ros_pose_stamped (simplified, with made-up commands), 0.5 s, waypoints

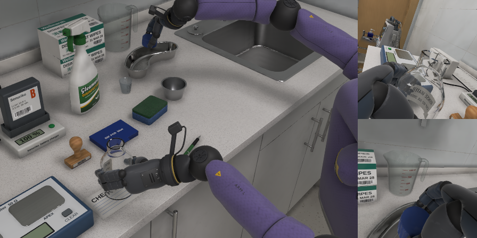R 683 -552 127, 45 2 -89, 5 -100 0, 39, tips 16 13 106, 26 67 107, 7 67 107. L 746 2 94, 59 -65 -47, -74 -67 0, 58, tips 17 -7 106, 26 -81 107, 7 -81 107. Camera 668 676 735, -6 -80 -60, -100 4 5
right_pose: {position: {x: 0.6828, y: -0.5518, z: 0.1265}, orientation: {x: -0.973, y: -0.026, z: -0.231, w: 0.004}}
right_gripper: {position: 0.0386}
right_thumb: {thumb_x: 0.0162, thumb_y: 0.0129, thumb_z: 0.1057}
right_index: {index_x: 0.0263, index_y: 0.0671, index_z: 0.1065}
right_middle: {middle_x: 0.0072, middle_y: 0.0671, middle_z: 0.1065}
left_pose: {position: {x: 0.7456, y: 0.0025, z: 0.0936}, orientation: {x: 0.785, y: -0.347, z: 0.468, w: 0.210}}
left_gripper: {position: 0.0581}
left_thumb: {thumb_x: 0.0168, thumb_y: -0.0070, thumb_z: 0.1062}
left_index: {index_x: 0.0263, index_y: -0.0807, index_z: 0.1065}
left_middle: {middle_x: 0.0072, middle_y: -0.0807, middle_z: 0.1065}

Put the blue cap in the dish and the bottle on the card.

right_pose: {position: {x: 0.6833, y: -0.5520, z: 0.1256}, orientation: {x: -0.973, y: -0.026, z: -0.230, w: 0.004}}
right_gripper: {position: 0.0237}
right_thumb: {thumb_x: 0.0183, thumb_y: 0.0388, thumb_z: 0.0997}
right_index: {index_x: 0.0263, index_y: 0.0500, index_z: 0.1015}
right_middle: {middle_x: 0.0072, middle_y: 0.0572, middle_z: 0.1045}
left_pose: {position: {x: 0.7457, y: 0.0026, z: 0.0934}, orientation: {x: 0.785, y: -0.347, z: 0.468, w: 0.210}}
left_gripper: {position: 0.0436}
left_thumb: {thumb_x: 0.0191, thumb_y: -0.0520, thumb_z: 0.0941}
left_index: {index_x: 0.0263, index_y: -0.0448, index_z: 0.0979}
left_middle: {middle_x: 0.0082, middle_y: -0.0610, middle_z: 0.1047}
